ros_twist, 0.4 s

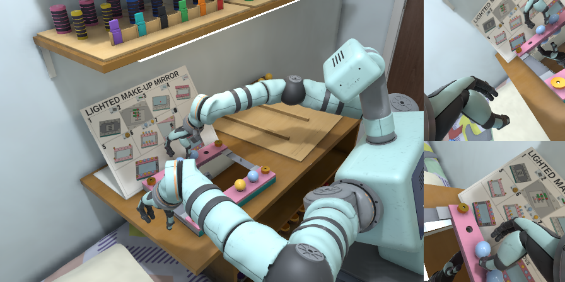R 658 154 82, 0 0 -100, 97 26 0, 44, tips 12 11 104, 17 67 105, 3 68 106. L 467 427 136, 0 -1 -100, -100 -8 1, 42, tips 12 -12 104, 18 -66 105, 3 -67 105. Base. Camera -12 803 754, 53 -64 -56, -79 -61 -5

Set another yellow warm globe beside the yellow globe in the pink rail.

right_twist: {linear: {x: -0.007, y: -0.220, z: 0.045}, angular: {x: 0.01, y: 0.02, z: -0.23}}
right_gripper: {position: 0.044}
right_thumb: {thumb_x: 0.000, thumb_y: 0.000, thumb_z: 0.000}
right_index: {index_x: 0.000, index_y: 0.000, index_z: 0.000}
right_middle: {middle_x: 0.000, middle_y: 0.000, middle_z: 0.000}
left_twist: {linear: {x: 0.000, y: -0.001, z: 0.000}, angular: {x: 0.00, y: 0.00, z: 0.00}}
left_gripper: {position: 0.042}
left_thumb: {thumb_x: 0.000, thumb_y: 0.000, thumb_z: 0.000}
left_index: {index_x: 0.000, index_y: 0.000, index_z: 0.000}
left_middle: {middle_x: 0.000, middle_y: 0.000, middle_z: 0.000}
cmd_vel: {linear: {x: 0.000, y: 0.000}, angular: {z: 0.000}}
